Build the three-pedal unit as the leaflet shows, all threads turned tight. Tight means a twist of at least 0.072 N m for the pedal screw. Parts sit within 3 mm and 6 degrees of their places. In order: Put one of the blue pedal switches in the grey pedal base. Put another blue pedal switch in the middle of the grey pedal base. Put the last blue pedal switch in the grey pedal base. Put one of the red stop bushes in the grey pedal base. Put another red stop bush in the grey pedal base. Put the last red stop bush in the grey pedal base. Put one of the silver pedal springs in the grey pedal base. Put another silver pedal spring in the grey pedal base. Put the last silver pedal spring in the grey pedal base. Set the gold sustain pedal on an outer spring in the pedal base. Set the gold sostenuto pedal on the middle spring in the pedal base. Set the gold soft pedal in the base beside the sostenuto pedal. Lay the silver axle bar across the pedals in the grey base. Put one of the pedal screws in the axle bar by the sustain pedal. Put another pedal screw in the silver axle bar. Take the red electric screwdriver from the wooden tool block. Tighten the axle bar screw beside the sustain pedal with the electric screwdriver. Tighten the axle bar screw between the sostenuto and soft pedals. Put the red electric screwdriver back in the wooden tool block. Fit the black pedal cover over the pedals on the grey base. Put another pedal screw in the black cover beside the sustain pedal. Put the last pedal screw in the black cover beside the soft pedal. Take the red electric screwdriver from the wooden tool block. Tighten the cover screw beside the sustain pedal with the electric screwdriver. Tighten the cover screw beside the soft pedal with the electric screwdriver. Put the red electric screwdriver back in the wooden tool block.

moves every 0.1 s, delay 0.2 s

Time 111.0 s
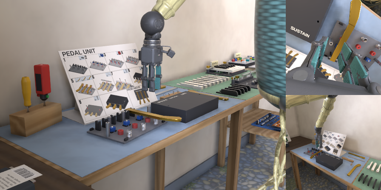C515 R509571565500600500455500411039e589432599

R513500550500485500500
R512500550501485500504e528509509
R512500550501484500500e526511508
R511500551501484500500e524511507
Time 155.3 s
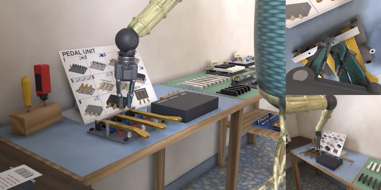C515 R484586557495600497599505516019e571452595

R527501545501495499500e535502515
R527501545501495499500e534500513
R527501544501495499500e534502512
R527501545501495499500e534503511
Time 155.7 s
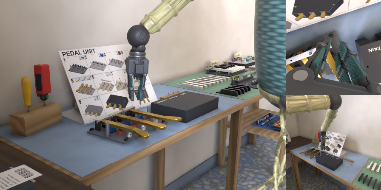C515 R495584575496600497597504523022e586451602

R528502545501494499503e534504510
R527502545501494499500
R527501545501495499503
R527501544501495499500e529503506
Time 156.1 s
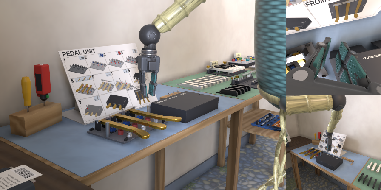C515 R508585595497600498595503532025e601453607

R528501545501495499500e531507506
R528501545501495499500e529507505
R527502545501495500500
R526502544501494500500
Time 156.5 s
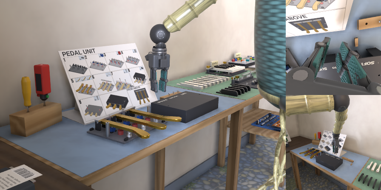C515 R520586615499600498592502539027e614455610

R526502542502495499504e520506502
R524502540502495499500e517508502
R518506530
R509510516
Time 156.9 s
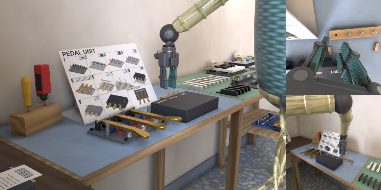C515 R532587634500600499589501546031e625457611

R502510504
hold
hold
R500499499500499500500
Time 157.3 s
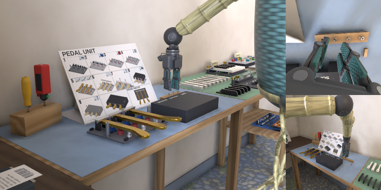C515 R535591641500600500588500548031e627460611

R500500499
hold
R500502499
R500505499
